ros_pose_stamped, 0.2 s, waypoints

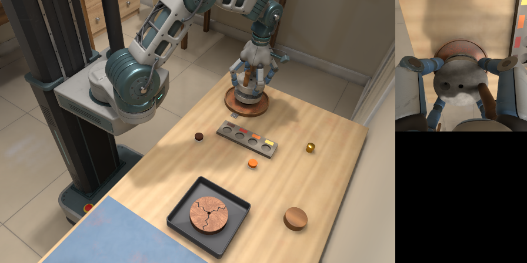R 410 326 101, 0 0 -100, -77 -63 0, 96, tips 0 -58 157, 57 0 157, 0 58 157, -58 0 157. Base. Camera 671 -549 791, -32 60 -74, 86 51 5
pose: {position: {x: 0.4104, y: 0.3262, z: 0.1007}, orientation: {x: 0.904, y: -0.428, z: 0.000, w: 0.002}}
gripper: {position: 0.0962}
thumb: {thumb_x: 0.0000, thumb_y: -0.0576, thumb_z: 0.1569}
index: {index_x: 0.0570, index_y: 0.0000, index_z: 0.1575}
middle: {middle_x: 0.0000, middle_y: 0.0576, middle_z: 0.1575}
ring: {ring_x: -0.0583, ring_y: 0.0000, ring_z: 0.1575}
base: {forward: 0.0000, left: 0.0000, turn_left: 0.000}

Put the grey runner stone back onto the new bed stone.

pose: {position: {x: 0.4106, y: 0.3263, z: 0.0850}, orientation: {x: 0.903, y: -0.429, z: 0.000, w: 0.000}}
gripper: {position: 0.0815}
thumb: {thumb_x: 0.0000, thumb_y: -0.0184, thumb_z: 0.1453}
index: {index_x: -0.0005, index_y: 0.0000, index_z: 0.1336}
middle: {middle_x: 0.0000, middle_y: -0.0003, middle_z: 0.1336}
ring: {ring_x: 0.0003, ring_y: 0.0000, ring_z: 0.1336}
